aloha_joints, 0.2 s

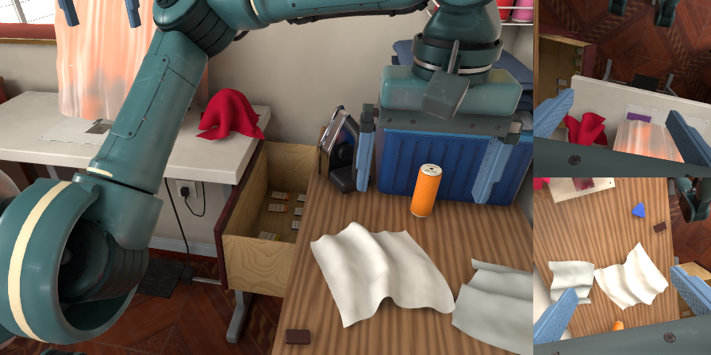R joints 133 9 68 92 47 99 67, 164 -571 546, 0 0 -100, 0 100 0, 110. L joints 144 -16 -116 30 -29 116 -132, 412 -61 655, 0 0 -100, 0 100 0, 110. Torso joints 231. Camera -189 -486 784, 80 19 -57, 22 -98 -3
[2.510, -0.279, -2.031, 0.518, -0.503, 2.032, -2.304, 1.00, 2.316, 0.156, 1.179, 1.611, 0.816, 1.728, 1.161, 1.00, 0.231]

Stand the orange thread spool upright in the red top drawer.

[2.515, -0.262, -2.032, 0.563, -0.496, 2.006, -2.292, 1.00, 2.310, 0.157, 1.182, 1.621, 0.821, 1.721, 1.156, 1.00, 0.257]
